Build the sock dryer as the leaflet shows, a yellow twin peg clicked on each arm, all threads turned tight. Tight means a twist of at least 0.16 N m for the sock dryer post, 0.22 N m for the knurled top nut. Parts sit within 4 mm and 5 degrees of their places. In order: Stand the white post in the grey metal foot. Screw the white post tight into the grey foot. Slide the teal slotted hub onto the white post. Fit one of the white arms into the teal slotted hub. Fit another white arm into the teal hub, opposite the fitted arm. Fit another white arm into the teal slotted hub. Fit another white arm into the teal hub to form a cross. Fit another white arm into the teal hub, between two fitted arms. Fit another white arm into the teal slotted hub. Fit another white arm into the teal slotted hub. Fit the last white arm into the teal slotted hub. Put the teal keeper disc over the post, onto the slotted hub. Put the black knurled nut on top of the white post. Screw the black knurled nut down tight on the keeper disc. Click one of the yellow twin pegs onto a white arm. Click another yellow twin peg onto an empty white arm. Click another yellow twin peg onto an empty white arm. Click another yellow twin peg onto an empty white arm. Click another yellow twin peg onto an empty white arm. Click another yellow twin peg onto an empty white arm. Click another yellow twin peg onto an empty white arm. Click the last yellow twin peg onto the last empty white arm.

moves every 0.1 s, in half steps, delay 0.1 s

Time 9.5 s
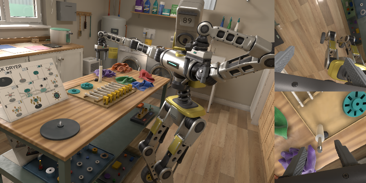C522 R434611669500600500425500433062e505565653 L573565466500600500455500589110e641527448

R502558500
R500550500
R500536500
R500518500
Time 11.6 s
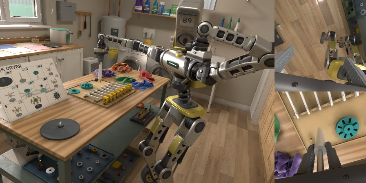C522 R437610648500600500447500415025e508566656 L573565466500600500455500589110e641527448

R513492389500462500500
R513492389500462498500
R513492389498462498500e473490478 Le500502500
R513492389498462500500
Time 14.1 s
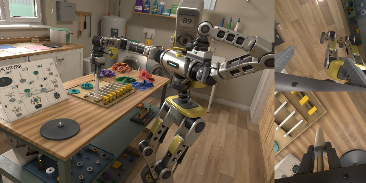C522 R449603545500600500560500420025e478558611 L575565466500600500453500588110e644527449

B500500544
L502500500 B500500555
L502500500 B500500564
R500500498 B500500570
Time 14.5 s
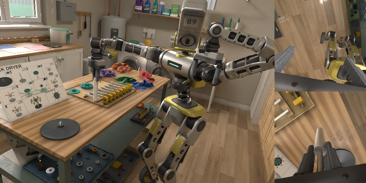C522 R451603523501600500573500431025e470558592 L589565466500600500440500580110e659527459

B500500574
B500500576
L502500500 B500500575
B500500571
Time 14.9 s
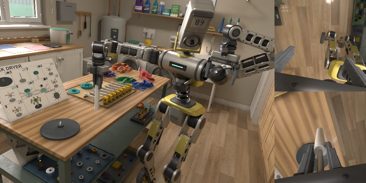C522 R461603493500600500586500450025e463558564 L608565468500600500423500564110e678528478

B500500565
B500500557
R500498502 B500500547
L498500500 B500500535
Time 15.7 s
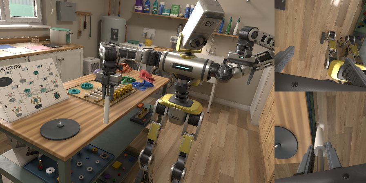C522 R476603467500600500595500469025e463558537 L625565474500600500411500546110e691527498

B529500500
B541500500
B551500500
L498500498 B558500499
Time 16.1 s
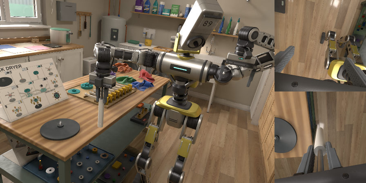C522 R470603456500600500595500469025e458558528 L619565462500600500411500546110e686527489

B562500499
B564500499
B564500500
B562500500
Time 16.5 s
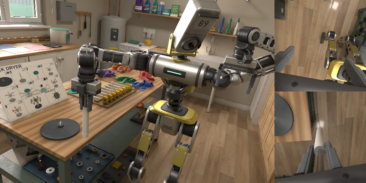C522 R457603432500600500595500469025e445558505 L606565438500600500412500547110e673527465

B557500500
B550500499
B540500499
B529500500
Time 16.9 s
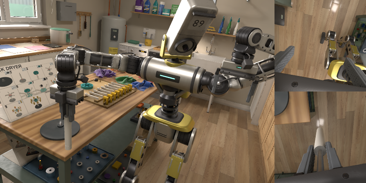C522 R444604409501600500595500469025e432558480 L594565415500600500412500547110e660527439

B517500500
B506500499
B500500492
B499500482
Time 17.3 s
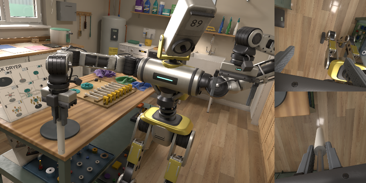C522 R442603406500600500595500468025e430558477 L591565411500600500412500547110e657527434

B500500470
R498500500 B501500459
L498500500 B501500449
R500498502 B500500441
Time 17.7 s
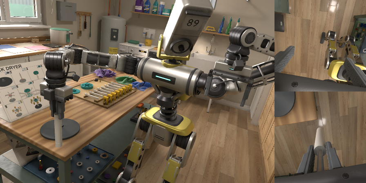C522 R433603420500600500590500457025e429558491 L582565407500600500418500557110e650527423

R500500502500502500500 B500500434
B500500428
R500500502 L498500500 B500500424
B500500422
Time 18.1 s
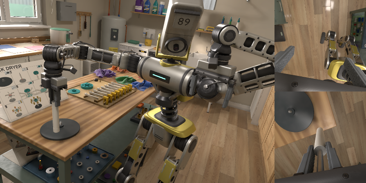C522 R423603443500600500580500441025e431558511 L567565403500600500430500571110e639527409

B500500422
B500500423
B500500426
B500500431
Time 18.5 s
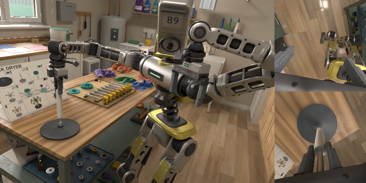C522 R416603475500600500564500423025e440558539 L546565403500600500448500586110e618527391

B500500437
B500500445
R500498498 B500500454
L502500498 B500500464
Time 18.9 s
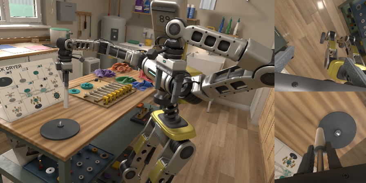C522 R416603501500600500549500413025e452558560 L531565405500600500465500594110e598527381

B500500475
R500498498 B500500487
R499500496 L502500500
hold
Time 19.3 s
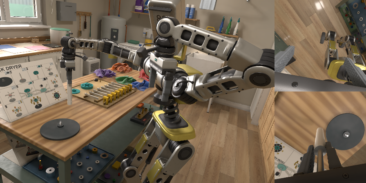C522 R417603509500600500544500410025e458558567 L526565407500600500471500596110e590527377

R500500500
hold
R500498502500498500500
hold
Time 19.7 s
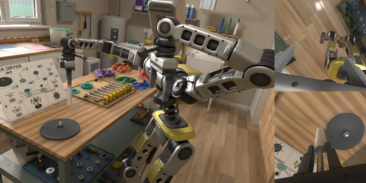C522 R417603509500600500544500410025e458558567 L526565407500600500471500596110e590527377

hold
hold
R500500472500498500500
R498502439500494500500
R498504413500490500500
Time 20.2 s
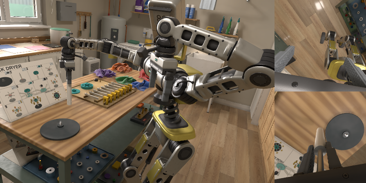C522 R417603505501600500546500411025e456558562 L526565407500600500471500596110e590527377

R496506398500490502500
R497508395500490502500
R498512401500490500500
R498520425500492500500
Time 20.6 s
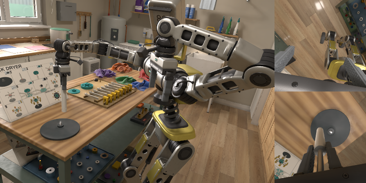C522 R416605486500600500552500414025e452558548 L526565407500600500471500596110e590527377

R498526455500494502500
R499518482
hold
hold
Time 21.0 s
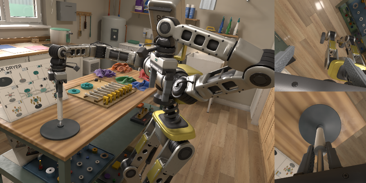C522 R416609475500600500556500417025e451560537 L526565407500600500471500596110e590527377

R498514502
R496530501
R498532502
R500520502
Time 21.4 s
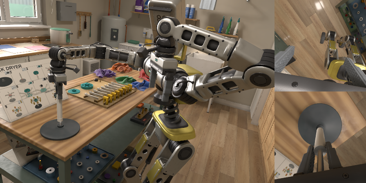C522 R415612475500600500555500417025e451562537 L526565407500600500471500596110e590527377

R500510500
hold
hold
R500498500498500500500
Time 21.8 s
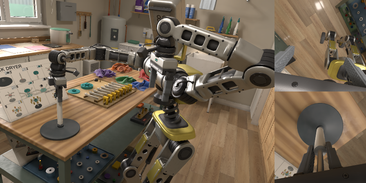C522 R415615475500600500555500417025e451563537 L526565407500600500471500596110e590527377

hold
R500500500
R502504500
R502510500500506500500
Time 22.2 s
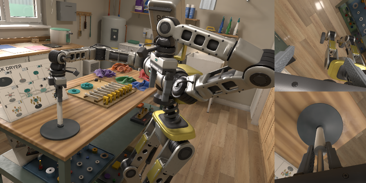C522 R415616475500600500555500417025e451564538 L526565407500600500471500596110e590527377

R502508502500544500500
R500504500500582500500
R500504500500600500500
R500504500500606500500
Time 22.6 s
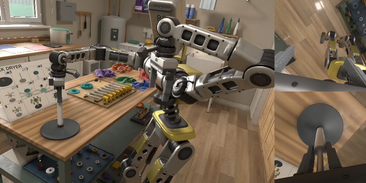C522 R416616475500600500519500402025e451564538 L526565407500600500471500596110e590527377

R500504500500606498500e500494498
R500504498500606498500
R500504498500606500500
R500504498500606500500
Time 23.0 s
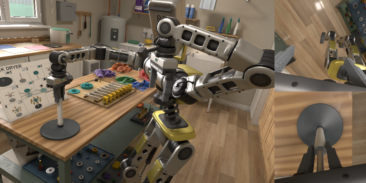C522 R416616475500600500452500412025e451563538 L526565407500600500471500596110e590527377

R500504498500606498500
R500504498500606500500
R500504498500606500500
R498504498498606500500
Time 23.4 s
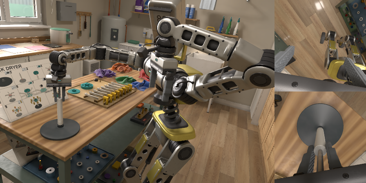C522 R416616475500600500402500481025e451562538 L526565407500600500471500596110e590527377

R498504498498606500500
R498502498500606500500
R498502498500606500500
R498502498498606500500
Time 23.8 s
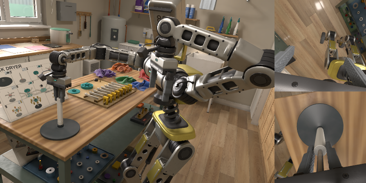C522 R416616475500600500417500556025e451562538 L526565407500600500471500596110e590527377

R498502498498606500500e500492500
R498502498498606500500
R498502498498606500500
R498500498498606500500
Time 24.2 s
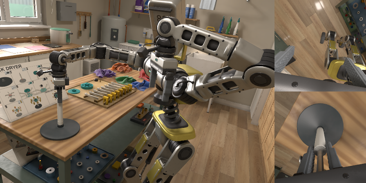C522 R416616475500600500480500598025e451561538 L526565407500600500471500596110e590527377

R498500498498606500500
R498500498498604500500
R498500500498604500500
R498500500498606500500
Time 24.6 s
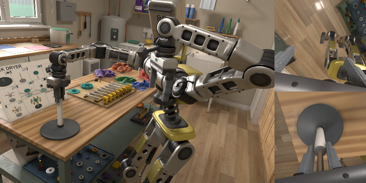C522 R416617475500600500547500588025e451560538 L526565407500600500471500596110e590527377

R498500500500606500500
R498498500500604500500
R498498500500604500500
R498498500500598500500e501488496
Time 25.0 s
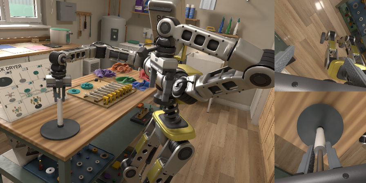C522 R416617475500600500595500530025e451560538 L526565407500600500471500596110e590527377

R498498500500562500500
hold
R500498500500504500500
hold
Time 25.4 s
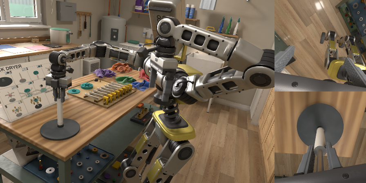C522 R416617475500600500599500484025e452558538 L526565407500600500471500596110e590527377

hold
R500498500500500500513
hold
hold
